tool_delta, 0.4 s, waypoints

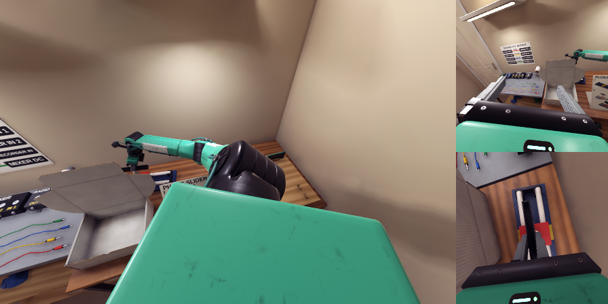R -537 679 551, -41 91 -8, -18 1 98, 16. L -458 202 -182, -57 27 78, 80 39 45, 110. Base. Head -78 45. Camera 851, 0 71 71, 100 0 0

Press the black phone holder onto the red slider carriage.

R496502506500500500484 L500500500500500500500 B500500500
